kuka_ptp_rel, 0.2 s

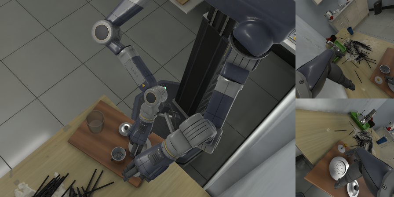R joints -5 51 -95 78 16 -64 74, 407 155 53, 1 0 -100, 89 45 1, 96, tips 15 -12 123, 23 106 124, 6 106 125, -10 40 66, -21 39 60. L joints 28 52 -10 100 29 -112 -5, 528 291 364, 4 -6 -100, -99 13 -5, 96, tips 15 12 123, 23 -106 124, 6 -106 125, -10 -40 66, -22 -39 60. Torso joints 623. Base. Camera 758 473 1363, -34 -31 -89, -79 60 9

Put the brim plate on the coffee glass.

R: PTP_REL {A1 0.94, A2 0.47, A3 -0.49, A4 -0.15, A5 1.18, A6 2.16, A7 -2.81}
